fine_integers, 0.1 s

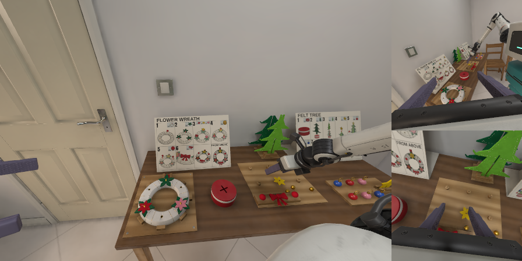R 298 -628 880, 46 -24 -86, -47 -88 0, 72. L 437 97 1164, 3 -96 -28, -100 -2 -3, 128. Base. Head -36 30. Camera 143 -53 1365, 70 -51 -50, -59 -81 0
29757,-62751,88011,28282,-7001,7840,7207,43720,9735,116430,14237,-14229,10953,12800,0,0,0,-6267,5250

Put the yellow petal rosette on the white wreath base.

28373,-66194,86826,28049,-7426,7733,7207,43738,9743,116425,14236,-14231,10949,12800,-13,11,0,-6254,5260
